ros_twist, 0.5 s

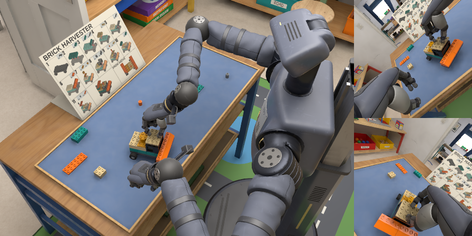R 465 47 872, -1 11 -99, 100 -3 -1, 9, tips 15 31 124, 15 65 125, 7 44 63, -10 43 56, -22 42 51. L 424 247 881, -1 0 -100, -90 43 1, 23, tips 15 -28 125, 23 -66 125, 6 -66 125, -10 -41 66, -21 -40 59. Base. Camera 191 772 1859, 17 -63 -76, -97 -25 0

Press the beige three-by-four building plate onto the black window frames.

right_twist: {linear: {x: 0.004, y: -0.003, z: -0.014}, angular: {x: 0.00, y: 0.00, z: 0.00}}
right_gripper: {position: 0.000}
right_thumb: {thumb_x: 0.000, thumb_y: 0.000, thumb_z: 0.000}
right_index: {index_x: 0.000, index_y: 0.000, index_z: 0.000}
right_middle: {middle_x: 0.000, middle_y: 0.000, middle_z: 0.000}
right_ring: {ring_x: 0.000, ring_y: 0.000, ring_z: 0.000}
right_little: {little_x: 0.000, little_y: 0.000, little_z: 0.000}
left_twist: {linear: {x: 0.000, y: 0.000, z: 0.000}, angular: {x: 0.00, y: 0.00, z: 0.00}}
left_gripper: {position: 0.023}
left_thumb: {thumb_x: 0.000, thumb_y: 0.000, thumb_z: 0.000}
left_index: {index_x: 0.000, index_y: 0.000, index_z: 0.000}
left_middle: {middle_x: 0.000, middle_y: 0.000, middle_z: 0.000}
left_ring: {ring_x: 0.000, ring_y: 0.000, ring_z: 0.000}
left_little: {little_x: 0.000, little_y: 0.000, little_z: 0.000}
cmd_vel: {linear: {x: 0.000, y: 0.000}, angular: {z: 0.000}}
